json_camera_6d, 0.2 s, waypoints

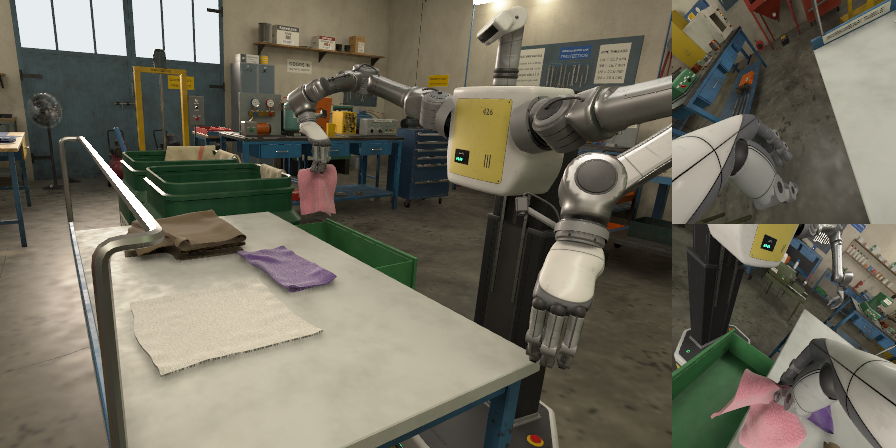R -57 -183 1444, -8 94 34, 54 33 -78, 0, tips 18 48 133, 21 64 136, 5 61 136, -11 55 131. L 294 169 622, 5 91 40, 53 -37 76, 31, tips 15 -27 134, 25 -74 136, 7 -75 136, -11 -75 132. Base. Camera 1236, 4 -96 -26
{"right": {"position": [-0.057, -0.183, 1.444], "rotation": [0.839, -0.119, 0.530, 0.537, 0.329, -0.777], "gripper": 0.000, "thumb": [0.018, 0.048, 0.133], "index": [0.021, 0.064, 0.136], "middle": [0.005, 0.061, 0.136], "ring": [-0.011, 0.055, 0.131]}, "left": {"position": [0.294, 0.169, 0.622], "rotation": [-0.845, -0.177, 0.504, 0.532, -0.366, 0.763], "gripper": 0.031, "thumb": [0.015, -0.027, 0.134], "index": [0.025, -0.074, 0.136], "middle": [0.007, -0.075, 0.136], "ring": [-0.011, -0.075, 0.132]}, "base": [0.000, 0.000, 0.000]}

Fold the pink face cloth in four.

{"right": {"position": [-0.059, -0.178, 1.419], "rotation": [0.839, -0.116, 0.531, 0.539, 0.311, -0.783], "gripper": 0.000, "thumb": [0.022, 0.080, 0.115], "index": [0.021, 0.040, 0.125], "middle": [0.005, 0.049, 0.129], "ring": [-0.011, 0.055, 0.131]}, "left": {"position": [0.294, 0.169, 0.622], "rotation": [-0.845, -0.177, 0.505, 0.532, -0.367, 0.763], "gripper": 0.031, "thumb": [0.015, -0.027, 0.134], "index": [0.025, -0.074, 0.136], "middle": [0.007, -0.074, 0.136], "ring": [-0.011, -0.075, 0.132]}, "base": [0.000, 0.000, 0.000]}
